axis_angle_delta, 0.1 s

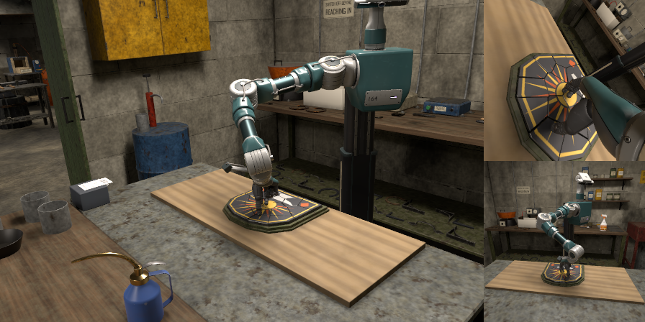R 326 -462 60, 0 0 -100, -97 25 0, 70, tips 15 5 125, 24 92 126, 6 88 125, -10 40 60, -21 41 54. Base. Camera 1536 -539 636, -95 2 -32, 4 100 -6

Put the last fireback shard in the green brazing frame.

position: 0.0 0.0 0.0; gripper: 9.6; thumb: 0.0 -1.4 -0.1; index: 0.0 1.3 -0.1; middle: 0.0 1.5 0.0; ring: 0.0 0.0 0.2; little: 0.1 -0.1 0.4
base: 0.0 0.0 0.0
